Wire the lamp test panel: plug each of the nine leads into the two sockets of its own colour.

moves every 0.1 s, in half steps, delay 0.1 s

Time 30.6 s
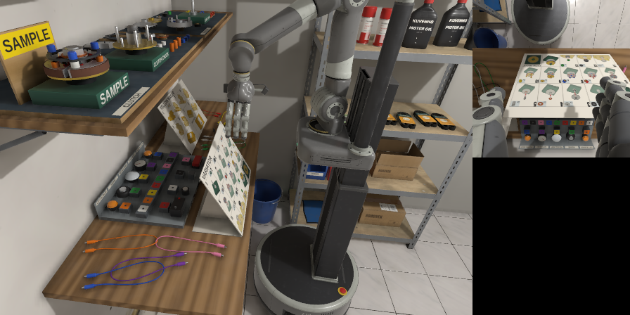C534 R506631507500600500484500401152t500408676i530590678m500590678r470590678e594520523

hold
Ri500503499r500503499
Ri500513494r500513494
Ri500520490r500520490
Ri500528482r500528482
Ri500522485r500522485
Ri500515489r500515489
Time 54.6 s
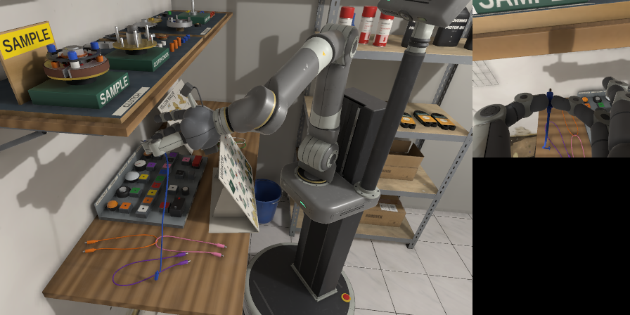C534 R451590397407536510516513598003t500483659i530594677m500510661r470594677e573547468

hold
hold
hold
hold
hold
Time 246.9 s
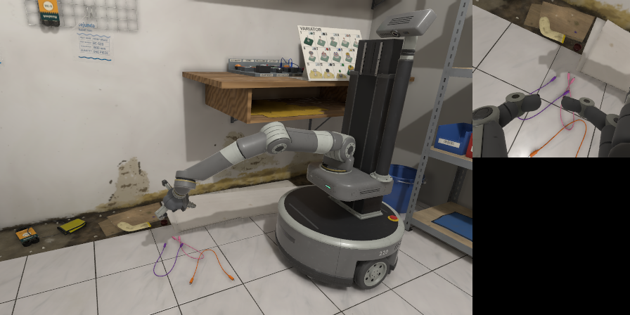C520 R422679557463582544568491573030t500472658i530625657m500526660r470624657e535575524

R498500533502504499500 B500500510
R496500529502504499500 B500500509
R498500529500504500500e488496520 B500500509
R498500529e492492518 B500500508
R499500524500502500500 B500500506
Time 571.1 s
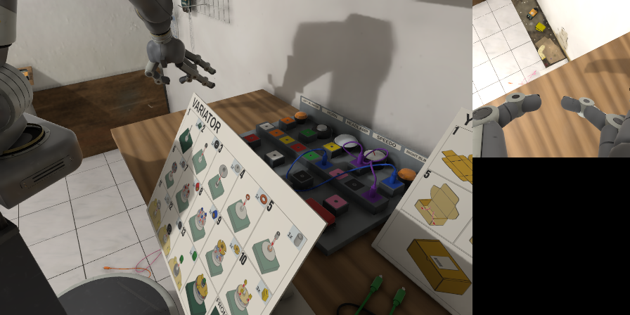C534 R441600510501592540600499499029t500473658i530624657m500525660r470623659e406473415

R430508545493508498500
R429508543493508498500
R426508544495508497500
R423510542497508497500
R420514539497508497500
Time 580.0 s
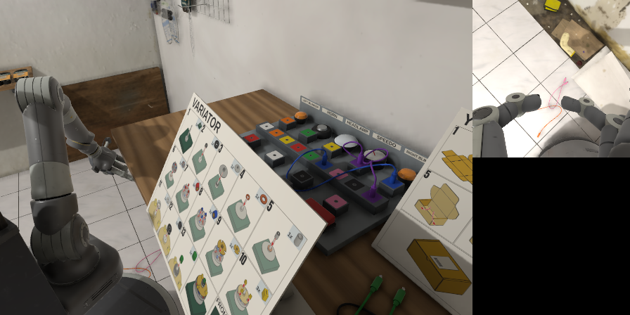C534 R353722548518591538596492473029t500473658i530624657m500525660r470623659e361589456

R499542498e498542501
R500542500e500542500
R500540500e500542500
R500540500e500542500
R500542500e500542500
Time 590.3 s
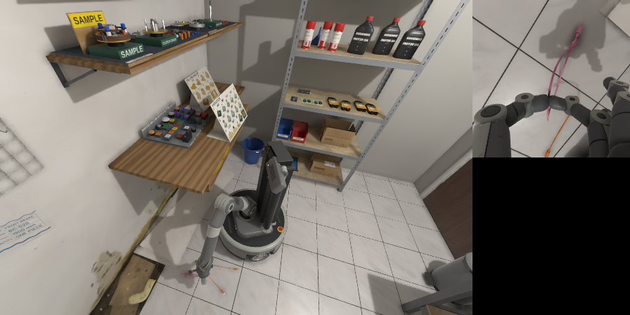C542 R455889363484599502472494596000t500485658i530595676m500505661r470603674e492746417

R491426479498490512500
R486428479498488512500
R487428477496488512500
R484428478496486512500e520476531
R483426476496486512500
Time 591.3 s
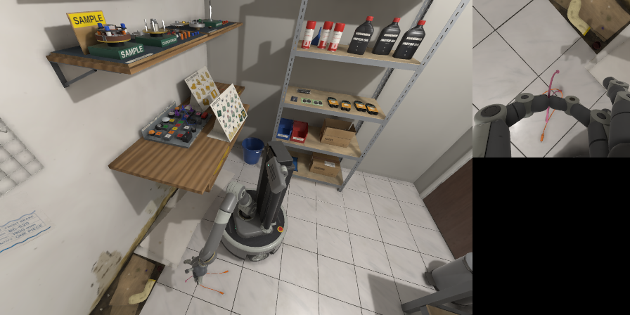C542 R447848350463592488452492587000t500485658i530595676m500505661r470603674e508731432

R491458486497492505500
R495478493498496504500
hold
R500500500
hold
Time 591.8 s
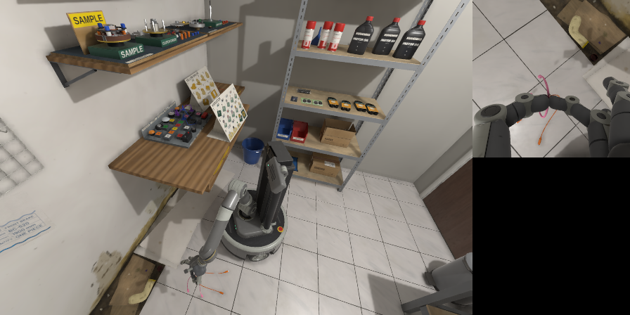C542 R445841347460590485448491585000t500485658i530595676m500505661r470603674e511729434

hold
hold
hold
hold
hold
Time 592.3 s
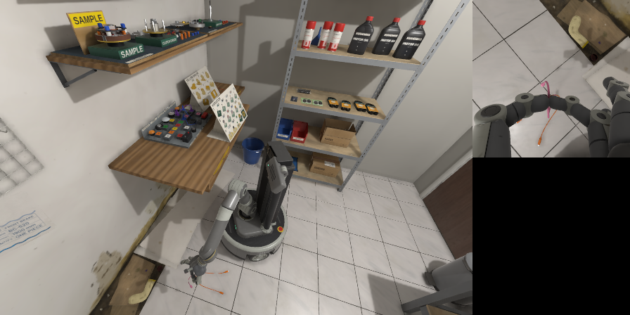C542 R445841347460590485448491585000t500485658i530595676m500505661r470603674e511729435

hold
hold
hold
hold
hold
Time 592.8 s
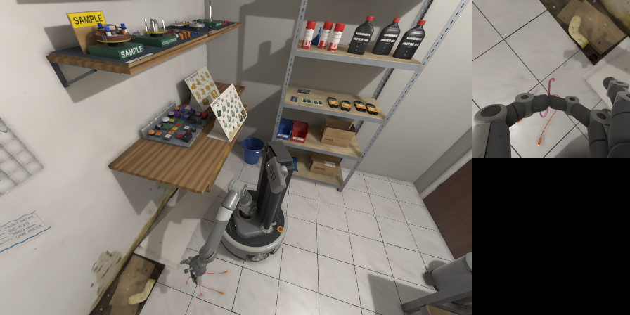C542 R445841347460590485448491585000t500485658i530595676m500505661r470603674e511729434

hold
hold
hold
hold
hold
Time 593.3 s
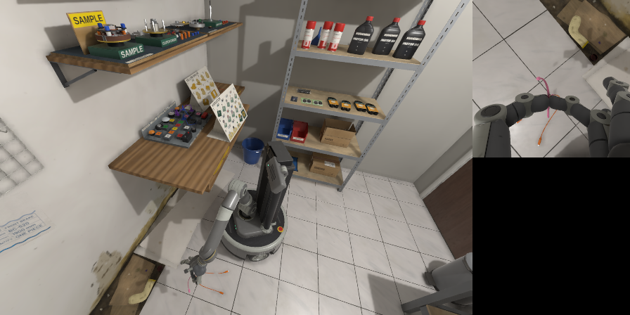C542 R445841347460590485448491585000t500485658i530595676m500505661r470603674e511729434

hold
hold
hold
hold
hold
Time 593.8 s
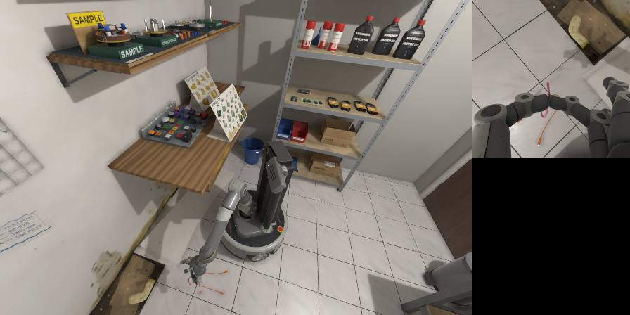C542 R445841347460590485448491585000t500485658i530595676m500505661r470603674e511729434

R500498500
R500492500e499492502
R500484500e499484502
R500478500e499478502
R500472500e500472500
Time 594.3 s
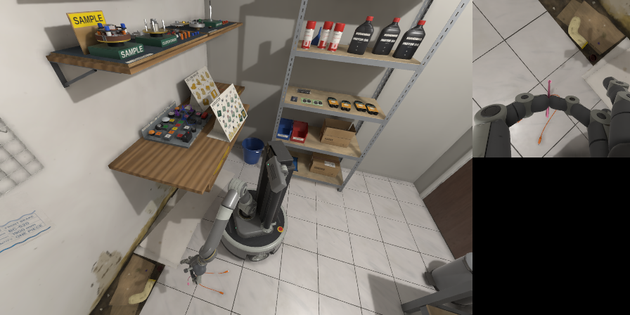C542 R445838347460590485448491585000t500485658i530595676m500505661r470603674e511727435

R499466502e500464500
R500460500e500460500
R500454500e501458503
R500448500e503458504
R500452500e503458504
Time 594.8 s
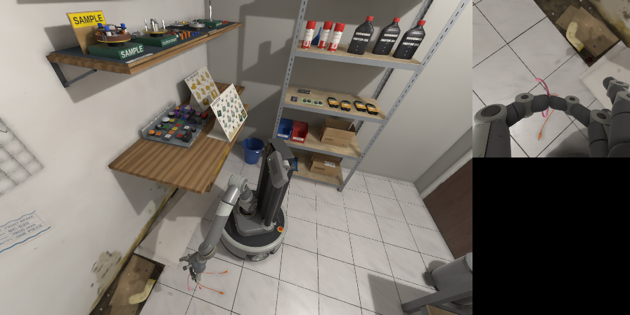C542 R445827347460590485448491585000t500485658i530595676m500505661r470603674e511718435

R500460500e500460500
R500462500e498460499
R500458500e500460500
R500460500e500460500
R500460500e500460500
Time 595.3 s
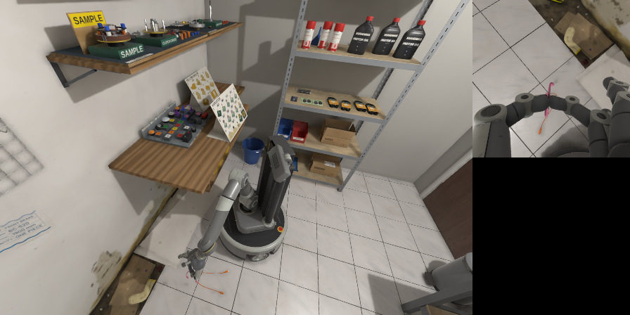C542 R445815347460590485448491585000t500485658i530595676m500505661r470603674e511706435

R500462500e500460500
R500460500e500460500
R500462500e500460500
R500458500e502460501
R500458500e502460501
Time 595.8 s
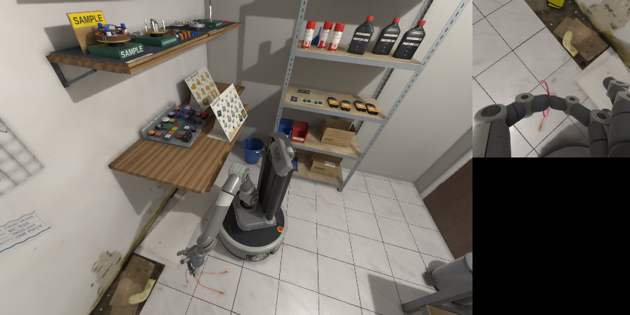C542 R445804347460590485448491585000t500485658i530595676m500505661r470603674e511695435

R500460500e500460500
R499462502e498460499
R499460502e499458502
R500458500e500458500
R500458500e502458501
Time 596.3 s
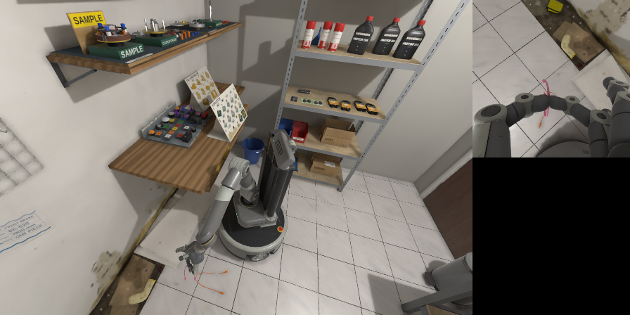C542 R445792347460590485448491585000t500485658i530595676m500505661r470603674e511681435

R500460500e500460500
R502460501e500460500
R500460500e500460500
R500460500e500460500
R500460500e500460500
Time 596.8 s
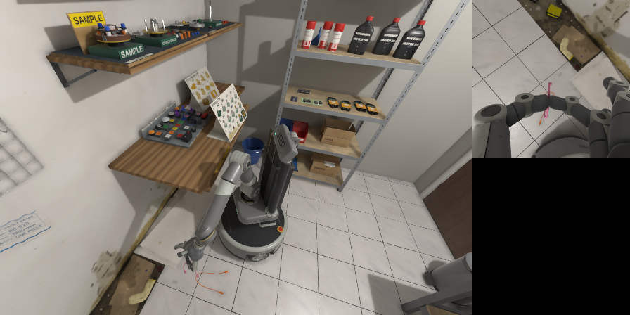C542 R445781347460590485448491585000t500485658i530595676m500505661r470603674e511672435

R500458500e500460500
R500458500e500460500
R500460500e500460500
R500462500e500460500
R500460500e500460500
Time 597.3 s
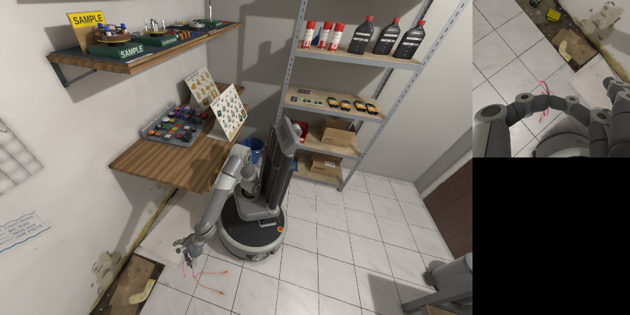C542 R445769347460590485448491585000t500485658i530595676m500505661r470603674e511659435

R500460500e500460500
R500460500e500460500
R500460500e500460500
R500460500e500460500
R500460500e500460500
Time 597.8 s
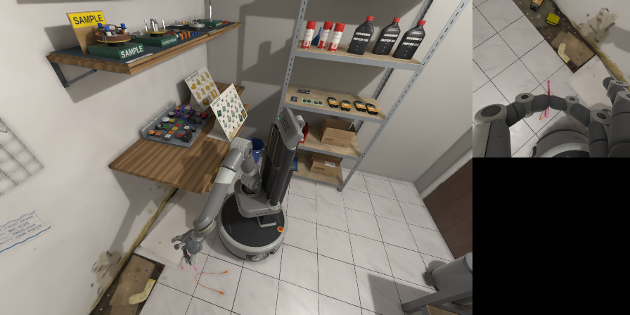C542 R445759347460590485448491585000t500485658i530595676m500505661r470603674e511650435

R500464500e498460499
R502470501e497462496
R499480502e497472496
R500486500e498484499
R500492500e502492501
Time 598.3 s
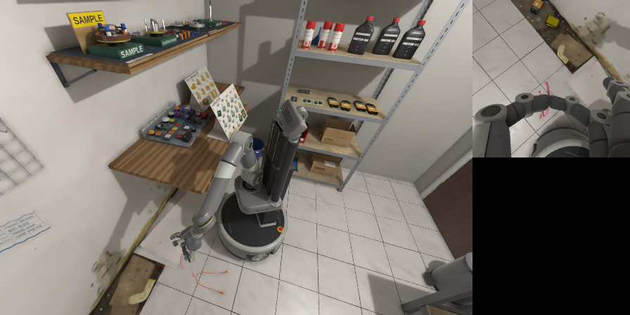C542 R445751347460590485448491585000t500485658i530595676m500505661r470603674e511640435

hold
hold
hold
hold
hold
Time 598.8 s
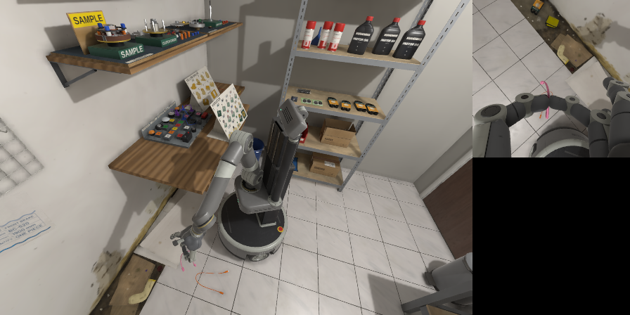C542 R445751347460590485448491585000t500485658i530595676m500505661r470603674e511639435

hold
hold
R500498500
R500494500
R500486500e499488502
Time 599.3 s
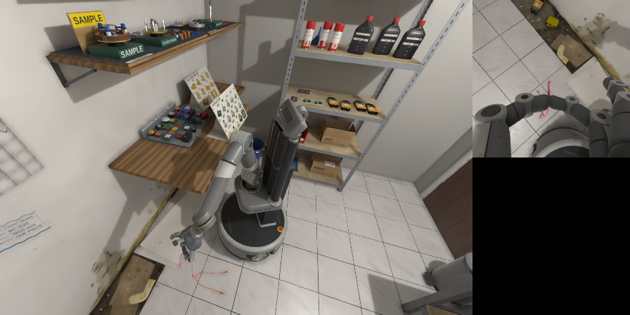C542 R445750347460590485448491585000t500485658i530595676m500505661r470603674e511639435

R500478500e500478500
R500474500e500470500
R502470501e500466500
R499462502e500462500
R500454500e501460503
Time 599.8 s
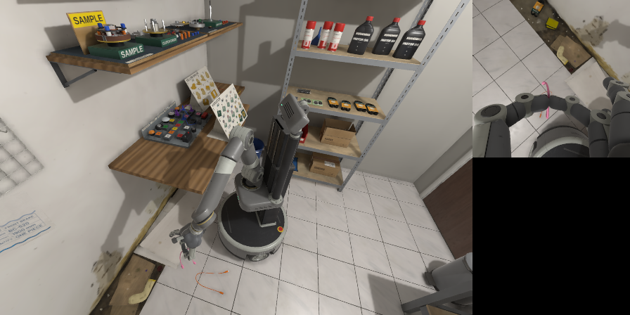C542 R445742347460590485448491585000t500485658i530595676m500505661r470603674e511631435

R500448500e503458504
R500452500e503458504
R500456500e502460501
R500460500e500460500
R500460500e498460499
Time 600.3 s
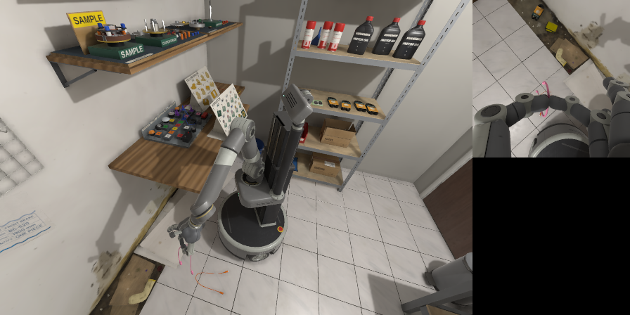C542 R445729347460590485448491585000t500485658i530595676m500505661r470603674e511619435

R499462502e498460499
R500460500e500460500
R500460500e500460500
R500460500e500460500
R500460500e500460500
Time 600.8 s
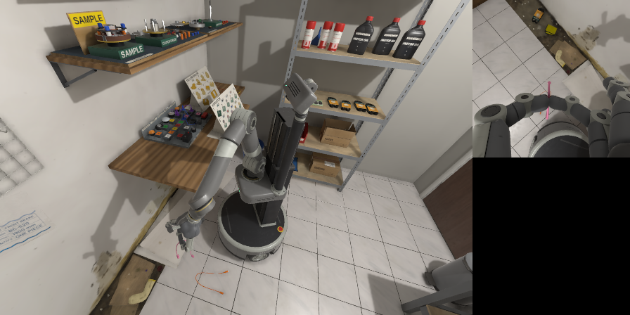C542 R445718347460590485448491585000t500485658i530595676m500505661r470603674e511608435

R500458500e502460501
R500460500e502460501
R502462501e500460500
R502462501e500460500
R499460502e500460500
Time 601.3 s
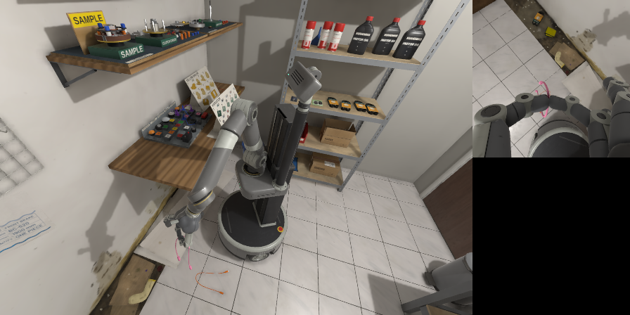C542 R445707347460590485448491585000t500485658i530595676m500505661r470603674e511597435

R499458502e500460500
R500458500e500460500
R500460500e498460499
R500460500e500460500
R500460500e500460500
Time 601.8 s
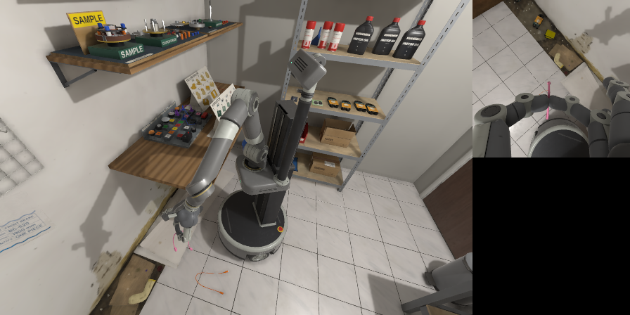C542 R445696347460590485448491585000t500485658i530595676m500505661r470603674e511585435

R500458500e500460500
R500460500e500460500
R500460500e500460500
R500460500e500460500
R500460500e500460500
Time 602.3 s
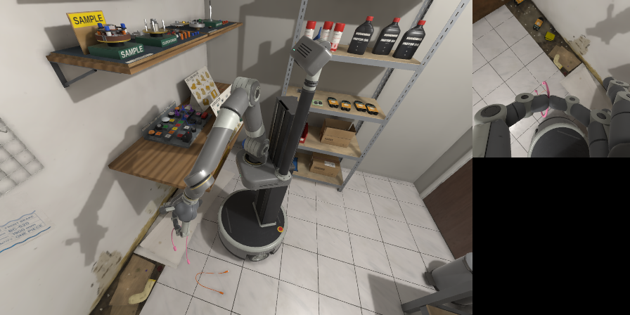C542 R445685347460590485448491585000t500485658i530595676m500505661r470603674e511576435

R500460500e500460500
R500460500e500460500
R499462502e500460500
R499460502e500460500
R500458500e500460500
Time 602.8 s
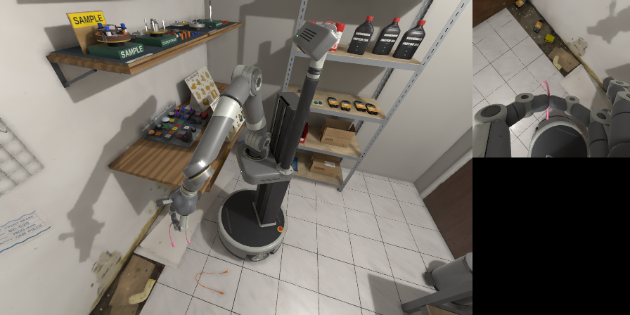C542 R445675347460590485448491585000t500485658i530595676m500505661r470603674e511565435

R500460500e500460500
R500460500e500460500
R502462501e500460500
R502468501e499462497
R500476500e497466496
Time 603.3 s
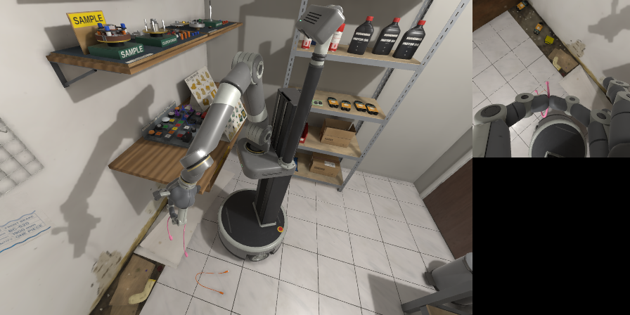C542 R445663347460590485448491585000t500485658i530595676m500505661r470603674e511552435

R500482500e496476498
R500488500e500488500
hold
hold
hold
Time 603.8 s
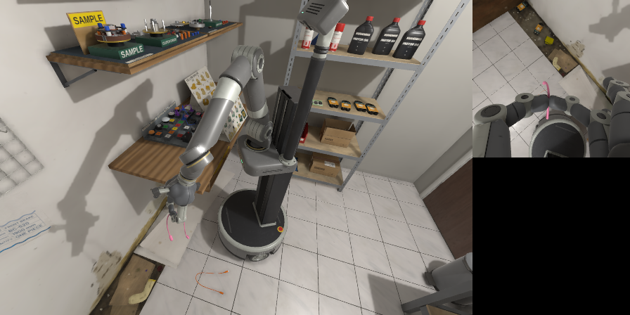C542 R445661347460590485448491585000t500485658i530595676m500505661r470603674e511549435

hold
hold
hold
hold
hold
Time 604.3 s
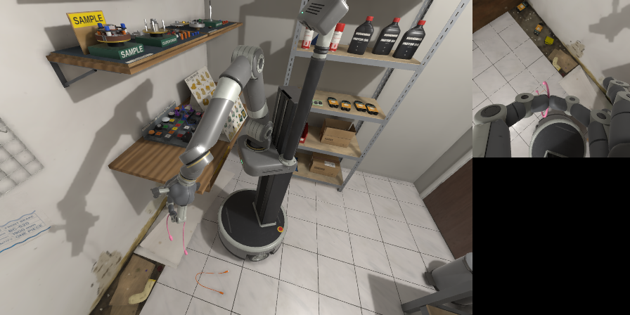C542 R445660347460590485448491585000t500485658i530595676m500505661r470603674e511549435

hold
hold
hold
hold
hold
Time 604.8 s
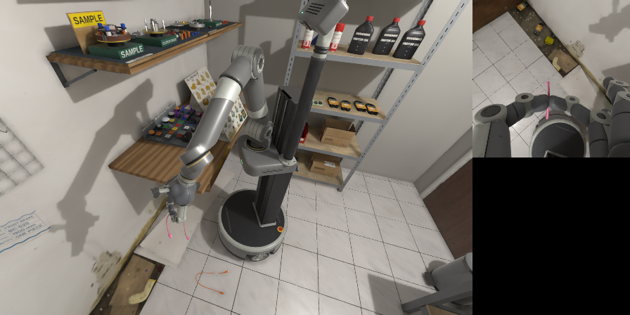C542 R445660347460590485448491585000t500485658i530595676m500505661r470603674e511549435

hold
hold
hold
hold
hold
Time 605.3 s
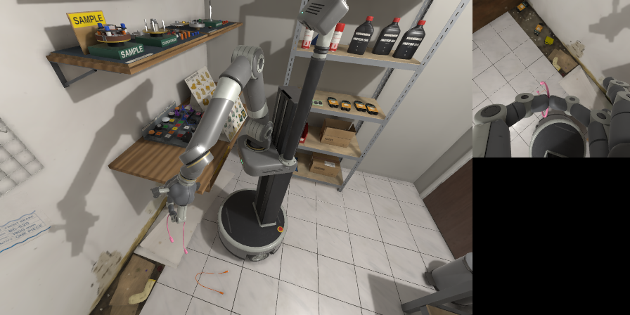C542 R445660347460590485448491585000t500485658i530595676m500505661r470603674e511549435

hold
hold
hold
hold
hold
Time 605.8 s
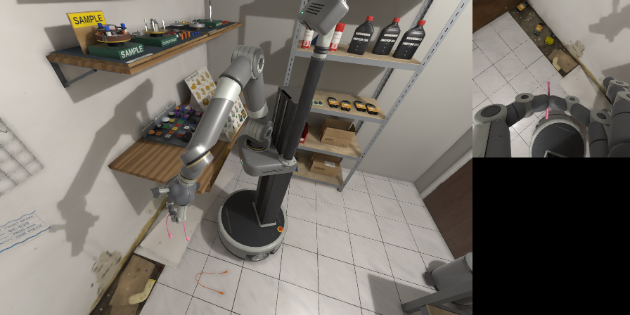C542 R445660347460590485448491585000t500485658i530595676m500505661r470603674e511549435

hold
R481496515504492502500
R458492532509482505500
R440490545512474506500
R430490551514470507500
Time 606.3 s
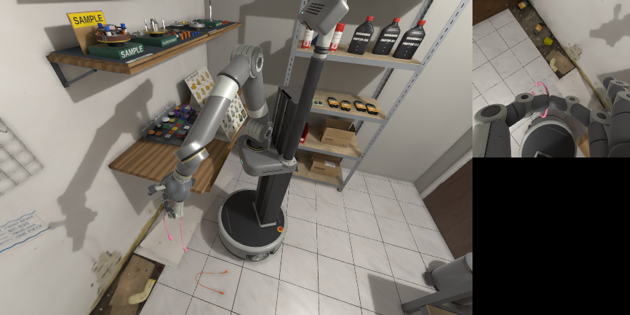C542 R437659353459590485439484577000t500485658i530595677m500505661r470603674e509548437

R427488554516470508500
R426488556516470508500
R427488557516468508500
R427488557517468511500
R427488554517470511500
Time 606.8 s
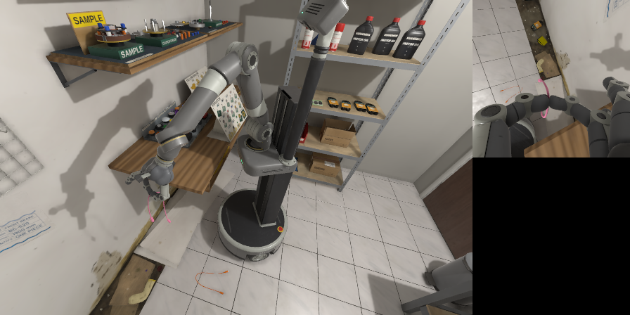C542 R416656368455588486421468552000t500485658i530595677m500505661r470603674e505548443

R427488554516470508500
R426490556516470508500
R424492555517470511500
R426492551516472513500
R426496551514476512500
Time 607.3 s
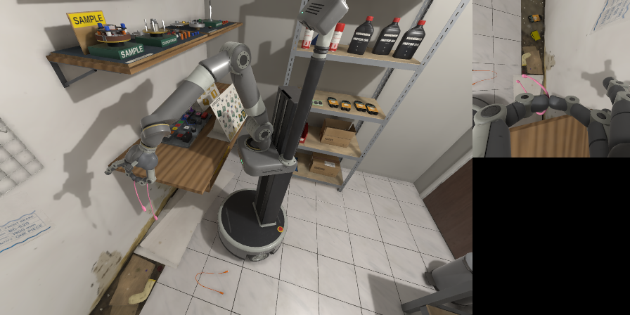C542 R395653383451586486414454521000t500485658i530595677m500505661r470603674e497550448

R424498550514480512500
R424500550513482514500
R423502548512484515500
R423502548512486515500
R422504550512486515500
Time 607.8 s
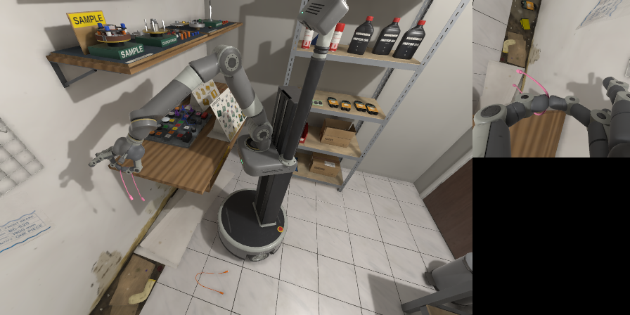C542 R373654397443581488418442500000t500485658i530595677m500505661r470603674e488554451

R422506550514486516500
R422504550514486516500
R427504550512486515500
R435506563510488512500
R450508573509488509500e472514544
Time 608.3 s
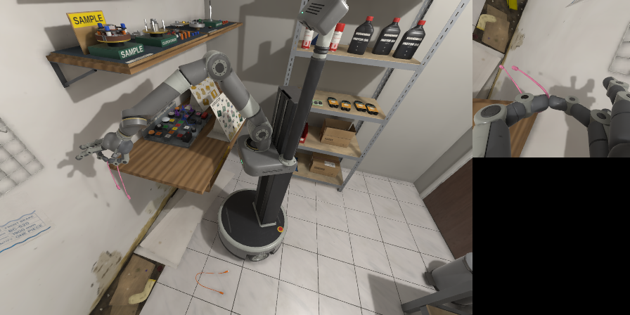C542 R354655409435575489427434483000t500485658i530595677m500505661r470603674e480559453

R477510583508488506500
R504514588505490503500
R525512585502490496500
R538514583501490494500
R545514582502492492500
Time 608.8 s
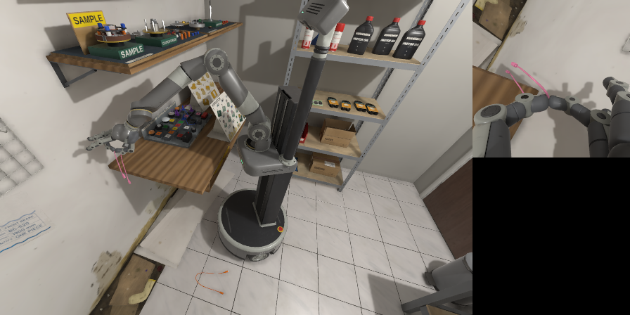C542 R353659435435575485431434471000t500485658i530595677m500505661r470603674e479558473

R549516575501492489500
R553518571501492489500
R556522570500492487500
R561522566502490483500
R563524560504490479500
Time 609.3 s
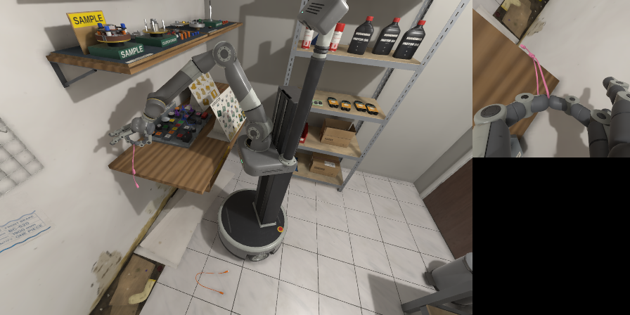C542 R366664453443581482427441465000t500485658i530595677m500505661r470603674e486557489

R568526556505490478500
R569526554507490479500
R570528552507490479500
R569530550505490478500e521508538
R567536549505492478500
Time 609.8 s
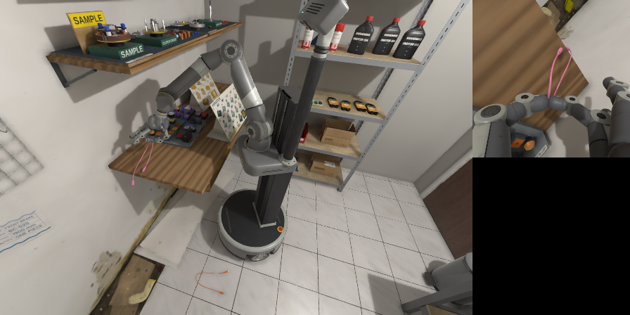C542 R387672470463591483422459453000t500485658i530595677m500505661r470603674e495558504

R567538549505494478500
R567542544507496479500
R565546543506498480500
R563550544505500482500
R564552542507500483500
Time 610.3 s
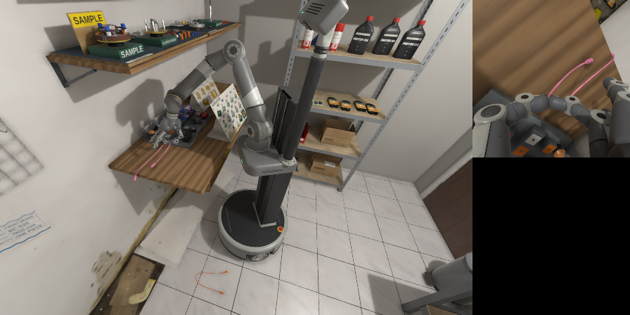C542 R404683482479597486418475449000t500485658i530595677m500505661r470603674e497559507

R563554540509500487500
R557552537509500491500
R549546532507498495500
R537538524505498498500
R521520511
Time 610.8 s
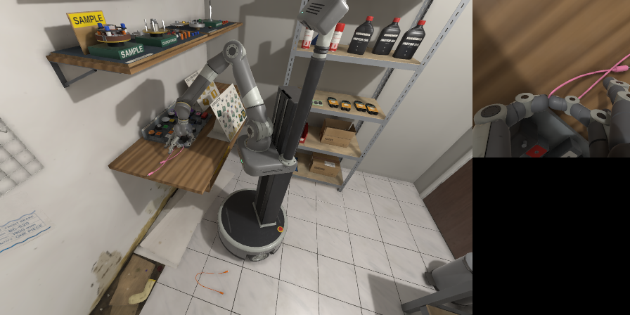C542 R420698493487599493417485447000t500485658i530595677m500505661r470603674e498559509

R507506504503500499500
hold
hold
hold
R500498500501500498500
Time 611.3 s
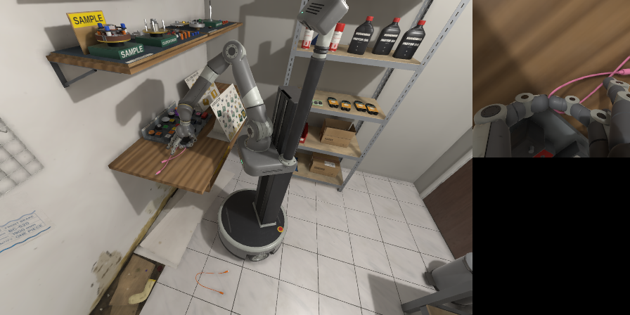C542 R421699494488599494417486447000t500485658i530595677m500505661r470603674e497559509

R498498499503500495500t500503497i500508496m500495495r500510494
R498500499504500493500t500494499i500517491m500509498r500517488e489504499
R500500500504500493500t500488500i500528482m500519499r500515489e490506502
R500500500503500495500t500487501m500521500r500516487
R499500497503500495500i500512491m500515501
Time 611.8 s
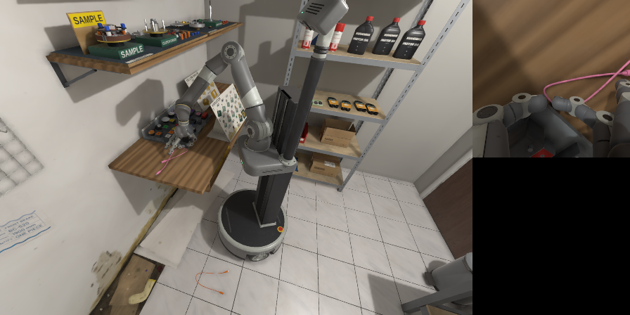C542 R421699494493600497416492446019t500477658i530619662m500519660r470618663e495560508

R498500499504500493500t500495500i500506495
R500500500504500493500t500498500m500502500
R500500500503500495500
R500498500503500495500
R498494499
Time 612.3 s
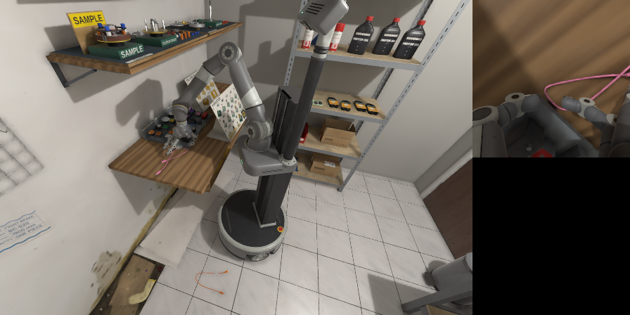C542 R421698494499600500416499446031t500472658i530623658m500526660r470624657e492561507

R498488499501500498500
R500474500
R502462501
R500450500
R500446500
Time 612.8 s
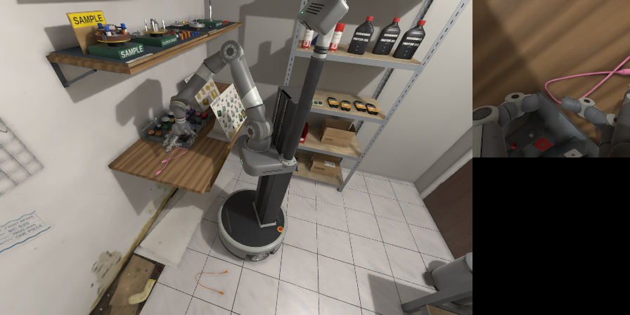C542 R421690493499600500416500446031t500472658i530623658m500526660r470624657e496557504

R500466500
R501490498
R500500500
hold
R499502497498502499500t500504500m500496500
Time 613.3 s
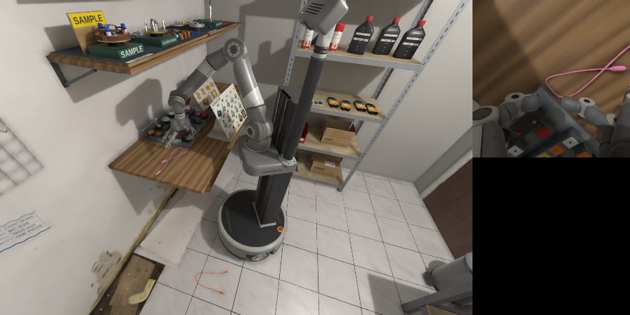C542 R421686493499600500416500446031t500472658i530623658m500526660r470625657e499555502

R491504482489506503500t500503499i500501499m500498499r500499501
R480506465480512508500t500505498i500499501m500494498r500495504
R473508448469522511500t500500499i500501499m500499500r500500499
R468512436460532513500t500502499i500499500m500496499r500498502
R464514427452544513500t500501501i500502498m500500501r500503497
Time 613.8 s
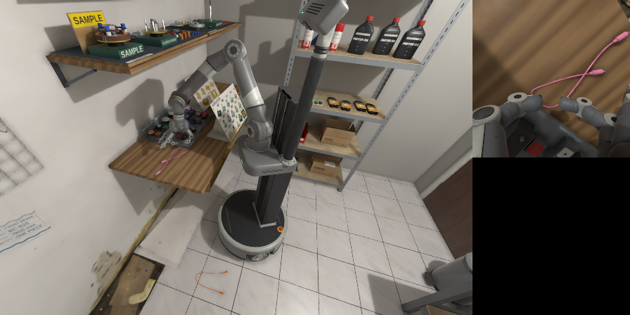C542 R415688481491597479409483463023t500475657i530622659m500522659r470623658e498559510

R460516421449554512500t500501500i500502498m500497499r500501500e501546571
R460516421448558509500t500501501i500505496m500501501r500502499e500554574
R461516423447558506500i500505496
R462516421446556503500
R465520421447552502500
